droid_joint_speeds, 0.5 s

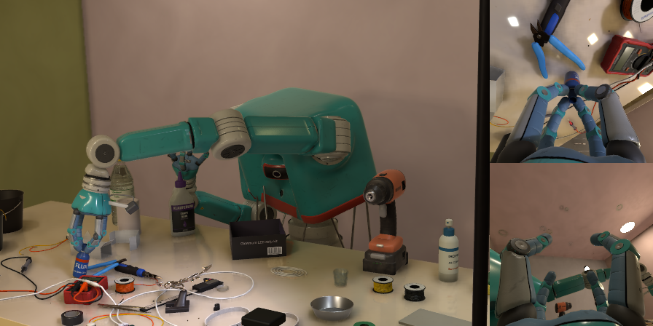R joints 5 -1 -10 127 147 -57 59, 331 -133 836, 8 44 90, 57 72 -40, 74, tips 0 -44 123, 44 0 123, 0 44 123, -44 0 123. L joints 113 38 -115 28 -53 69 116, 754 305 712, 27 0 -96, -29 95 -8, 13, tips 0 16 123, 14 0 124, 0 -11 122, -12 0 123. Torso joints 142. Camera 1139 1988 1238, -41 -89 -21, -90 43 -4

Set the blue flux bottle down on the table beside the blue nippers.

[0.00, 0.00, 0.00, 0.00, 0.00, 0.00, 0.00, 0.41, 0.000, 0.000, 0.000, 0.000, 0.000, 0.000, 0.000, 0.000, 0.000, 0.000, 0.000, 0.000, 0.01, -0.02, 0.01, -0.07, 0.01, 0.05, -0.03, 0.49, 0.000, 0.043, 0.000, 0.048, 0.000, 0.000, 0.000, -0.052, 0.002, -0.050, 0.000, 0.000, 0.000]
